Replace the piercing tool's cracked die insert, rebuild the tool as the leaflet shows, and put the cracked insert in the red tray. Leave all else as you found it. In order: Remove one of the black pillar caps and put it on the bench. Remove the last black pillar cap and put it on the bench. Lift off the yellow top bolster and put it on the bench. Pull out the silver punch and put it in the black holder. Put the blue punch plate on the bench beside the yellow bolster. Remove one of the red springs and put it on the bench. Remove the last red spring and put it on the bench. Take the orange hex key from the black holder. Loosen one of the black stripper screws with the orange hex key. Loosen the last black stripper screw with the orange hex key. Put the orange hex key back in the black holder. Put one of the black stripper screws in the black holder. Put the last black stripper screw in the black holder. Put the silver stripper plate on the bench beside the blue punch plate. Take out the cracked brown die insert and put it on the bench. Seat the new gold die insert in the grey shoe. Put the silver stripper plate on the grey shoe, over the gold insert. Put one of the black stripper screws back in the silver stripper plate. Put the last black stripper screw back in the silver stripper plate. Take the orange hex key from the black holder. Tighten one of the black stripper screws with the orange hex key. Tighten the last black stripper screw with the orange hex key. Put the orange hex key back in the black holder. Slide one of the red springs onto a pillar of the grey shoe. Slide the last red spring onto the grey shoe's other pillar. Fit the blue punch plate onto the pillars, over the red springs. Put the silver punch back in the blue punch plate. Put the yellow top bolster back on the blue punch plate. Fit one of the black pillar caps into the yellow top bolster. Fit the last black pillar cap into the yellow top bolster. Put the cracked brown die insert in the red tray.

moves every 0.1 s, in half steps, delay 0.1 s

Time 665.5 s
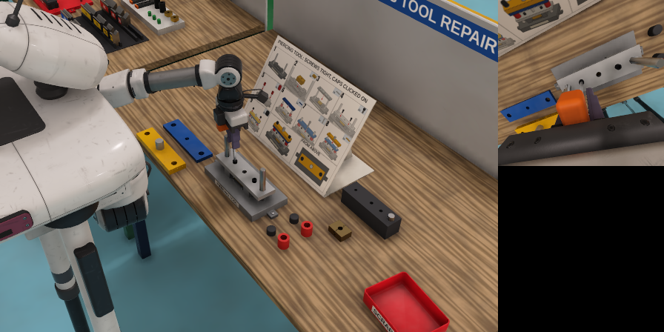C541 R489755560503600501540500408021e400711551

R498470499499464502500
R498484499499430502500
R500492500499402502500
R500492500500388500500
R500490500500382500500
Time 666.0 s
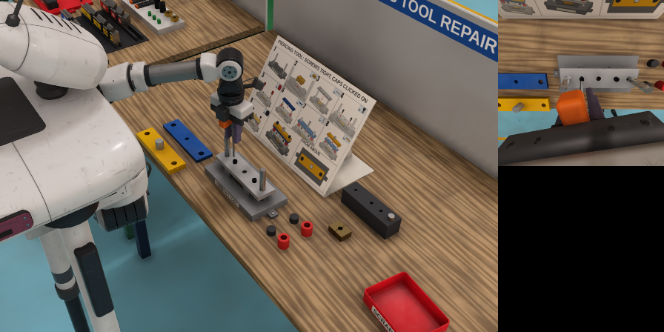C541 R489750560500600502586500449021e400705551

R499492497500382500500
R501492498498382499500
R501492498500380500500
R501492498498380499500
R503494499500380500500
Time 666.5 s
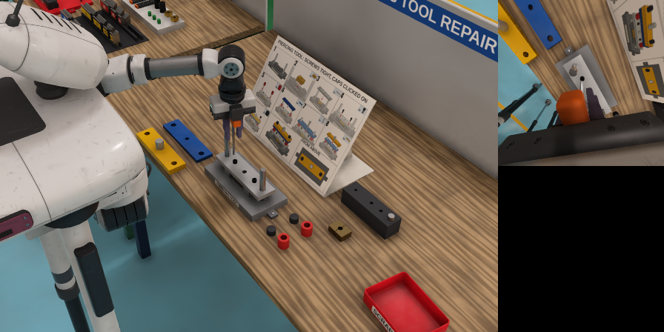C541 R489748560499600501587500549021e401697550

R502498501500380500500
R502498501500380500500
R500500500498380499500
R502498501501380498500
R502500501500380500500
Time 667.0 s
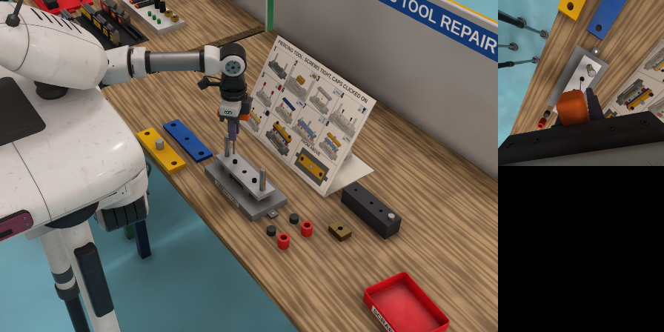C541 R489748560499600499510501599021e401691548

R500500500500382500500e501490496
R500500500498382499500e496504499
R502500501500380500500
R502498501500380500500e498498499
R500498500500380500500e497504501
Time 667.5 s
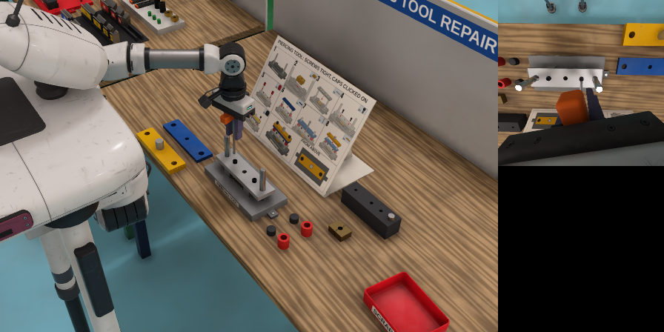C541 R490748560500600499413501550021e401686547

R499500502498380499500e495498497
R499500502500380500500e496502499
R499500502500380500500
R500500500500382500500e496510502
R499500502500392500500e497506501
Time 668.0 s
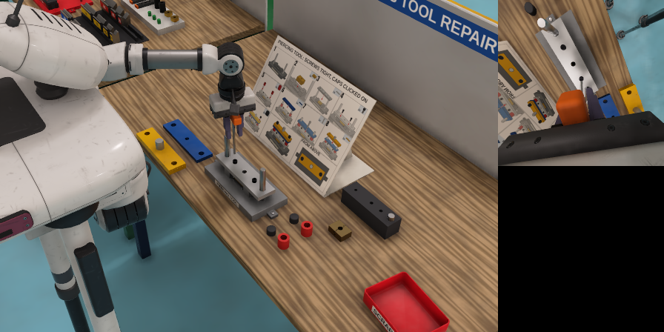C541 R489748561502600499414501449021e400687546

R500500500498410499500
R499498502498444499500
hold
R500500500500496500500
hold
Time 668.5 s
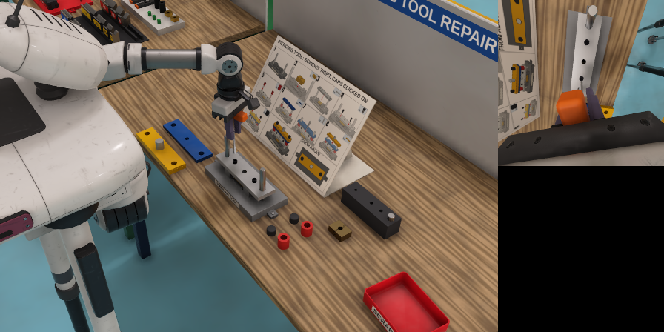C541 R489748561502600500443501418021e400686546

hold
hold
hold
R499514502
R499528502502500501500
R500532500
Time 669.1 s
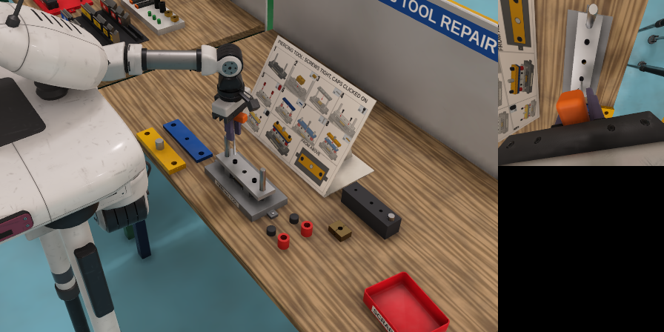C541 R489751561502600500443501418021e400687546

R500526500
R498520499
R498516499
R500512500
R500512500497506501500
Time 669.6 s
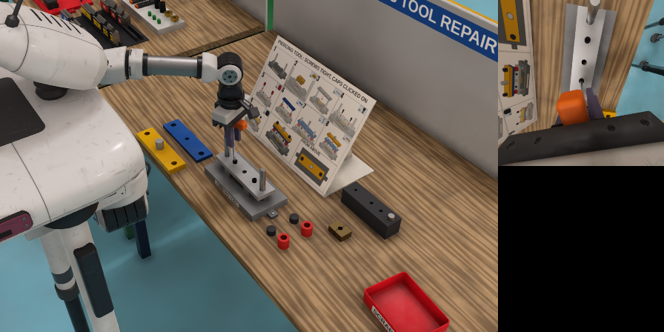C541 R489754561502600501443502418021e400688547

R500512500499536502500
R501512498499572502500
R501512498499600502500
R501512498499616502500e501542513
R501512498499624502500
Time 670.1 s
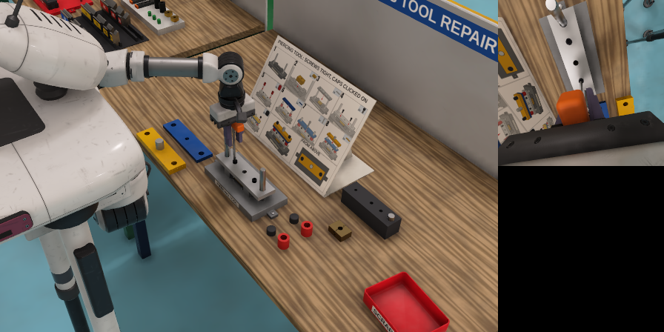C541 R489754561502600500410501457021e400691548

R499512497499626502500
R499512497497624501500
R499512497497624501500
R498512496499626502500
R498512496499626502500
